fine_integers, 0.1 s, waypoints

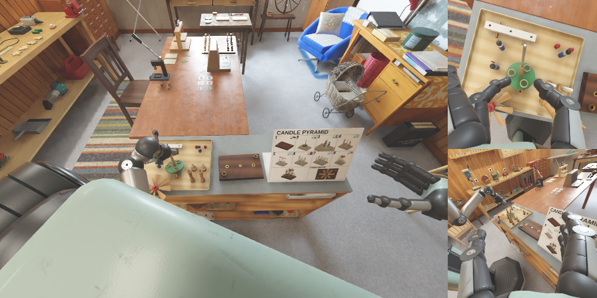R 426 -283 445, 25 93 -27, 94 -30 -14, 126, tips 0 -75 145, 23 74 147, 0 74 147, -23 74 147. L 402 439 167, 39 23 -89, 53 -85 1, 39, tips 0 29 145, 23 -102 129, 0 -27 146, -23 -102 129. Base. Head 22 56. Camera 118 25 835, 52 21 -83, 38 -93 0
42594,-28277,44534,-16845,-11038,-11397,12610,0,-7530,14509,2303,7361,14675,0,7361,14675,-2303,7361,14675,40217,43906,16674,-28346,-8204,-6765,3861,0,2915,14469,2303,-10248,12910,0,-2716,14632,-2303,-10248,12910,0,0,0,3844,9748

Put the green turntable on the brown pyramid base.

42606,-28190,44543,-16849,-11046,-11401,12610,0,-7528,14510,2303,7360,14675,0,7360,14675,-2303,7360,14675,40090,43834,16687,-28320,-8097,-6903,3891,0,2872,14441,2303,-10244,12912,0,-2711,14579,-2303,-10244,12912,25,26,-9,3828,9722
